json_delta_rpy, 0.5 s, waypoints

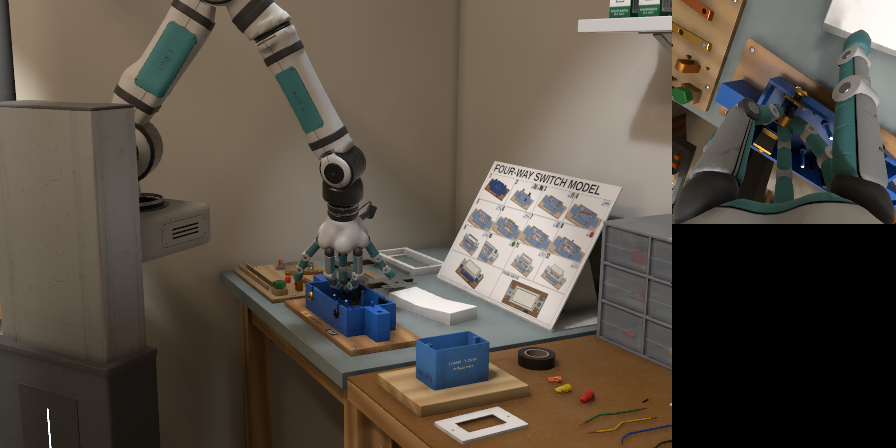R 332 -301 58, 23 14 -96, -82 -51 -27, 11, tips 0 -14 146, 95 -31 143, 9 12 147, -7 10 147, -89 -29 145. Base. Camera -1103 -1153 521, 84 51 -20, 52 -86 -1

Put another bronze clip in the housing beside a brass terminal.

{"arm": {"position": {"x": -0.1, "y": 0.7, "z": -4.0}, "rotation": {"roll": -1.0, "pitch": 0.3, "yaw": 1.3}, "grip": 0.00, "thumb": {"thumb_x": 1.0, "thumb_y": 6.0, "thumb_z": -3.0}, "index": {"index_x": 4.4, "index_y": -1.4, "index_z": -3.2}, "middle": {"middle_x": -7.0, "middle_y": -10.0, "middle_z": -7.0}, "ring": {"ring_x": 3.1, "ring_y": -2.2, "ring_z": -1.6}, "little": {"little_x": 0.3, "little_y": 0.2, "little_z": 0.2}}, "base": {"forward": 0.3, "left": 0.1, "turn_left": 0.0}}
